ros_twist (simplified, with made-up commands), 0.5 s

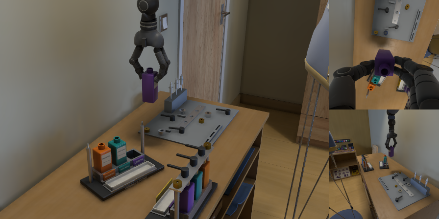R 690 -302 319, -1 0 -100, -92 39 1, 41, tips 0 -32 176, 15 32 178, -15 32 178. Base. Camera 705 1091 841, -5 -90 -43, -100 5 1

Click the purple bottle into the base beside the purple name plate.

twist: {linear: {x: 0.107, y: 0.198, z: -0.039}, angular: {x: -0.01, y: 0.00, z: -0.57}}
gripper: {position: 0.027}
thumb: {thumb_x: 0.000, thumb_y: 0.000, thumb_z: 0.000}
index: {index_x: 0.000, index_y: 0.000, index_z: 0.000}
middle: {middle_x: 0.000, middle_y: 0.000, middle_z: 0.000}
cmd_vel: {linear: {x: 0.000, y: 0.000}, angular: {z: 0.000}}
